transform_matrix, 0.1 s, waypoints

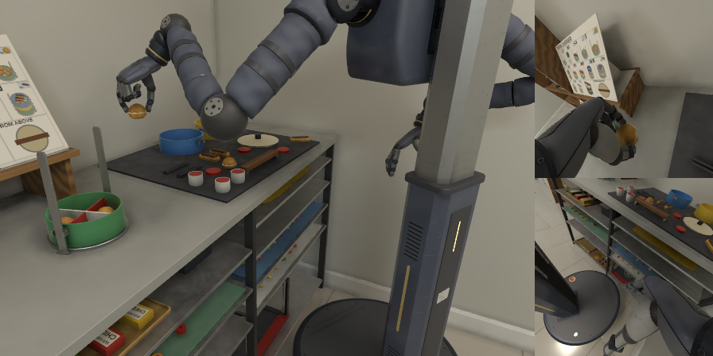R 118 -201 810, -38 7 -92, 63 74 -21, 96, tips 15 -12 123, 21 106 124, 4 106 125, -13 107 122, -28 104 102. L 428 547 1040, 13 1 -99, -24 -97 -4, 24, tips 14 -19 125, 15 -71 125, 7 -44 66, -10 -42 59, -22 -40 54. Base. Camera -576 800 1253, 77 -51 -39, -55 -84 0
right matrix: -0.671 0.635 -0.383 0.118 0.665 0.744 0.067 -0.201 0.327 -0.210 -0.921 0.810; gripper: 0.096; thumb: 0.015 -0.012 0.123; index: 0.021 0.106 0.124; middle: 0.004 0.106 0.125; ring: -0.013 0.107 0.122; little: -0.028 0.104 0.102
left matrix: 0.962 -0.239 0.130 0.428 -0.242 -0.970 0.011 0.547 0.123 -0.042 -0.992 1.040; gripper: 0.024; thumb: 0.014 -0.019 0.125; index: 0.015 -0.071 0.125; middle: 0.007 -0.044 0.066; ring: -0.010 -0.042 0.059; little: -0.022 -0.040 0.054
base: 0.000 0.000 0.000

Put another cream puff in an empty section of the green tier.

right matrix: -0.668 0.633 -0.390 0.118 0.665 0.744 0.069 -0.201 0.334 -0.213 -0.918 0.810
left matrix: 0.966 -0.226 0.128 0.403 -0.230 -0.973 0.017 0.599 0.121 -0.046 -0.992 1.060; gripper: 0.009; thumb: 0.014 -0.026 0.124; index: 0.016 -0.063 0.125; middle: 0.006 -0.044 0.066; ring: -0.010 -0.041 0.059; little: -0.021 -0.040 0.054
